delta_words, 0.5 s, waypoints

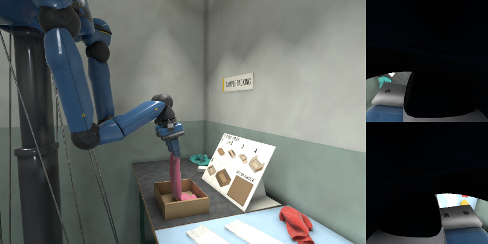R -27 224 921, 23 97 7, 93 -24 29, 3. L -57 225 1013, 23 97 7, -93 24 -29, 3. Base. Camera 462, 0 10 100, 100 1 0

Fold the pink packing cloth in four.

R right 30 up 40 away 9 tipaway 2 tipright 6 open 1 L right 31 up 40 away 10 tipaway 2 tipright 6 open 1 B500501500
